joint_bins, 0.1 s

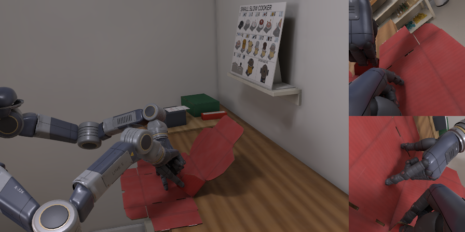R joints 35 73 -69 84 68 -61 -48, 623 -99 914, 55 -15 -82, 20 98 -4, 0, tips 12 39 124, 17 50 125, 6 44 66, -10 40 59, -21 40 54. L joints 13 70 -51 55 81 -85 -55, 583 27 871, 1 -1 -100, -7 100 -1, 74, tips 15 14 121, 15 -106 123, 6 -43 75, -10 -40 66, -21 -39 59. Torso joints 471. Base. Camera 445 -1094 1421, 17 95 -28, 98 -19 -6

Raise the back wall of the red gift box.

128 124 125 134 114 129 145 1 128 128 128 128 128 128 128 128 127 128 128 127 128 128 128 128 128 128 128 128 128 128 201 128 128 128 128 129 128 128 128 128 128 128 128 128 128 128 128 128 128 128
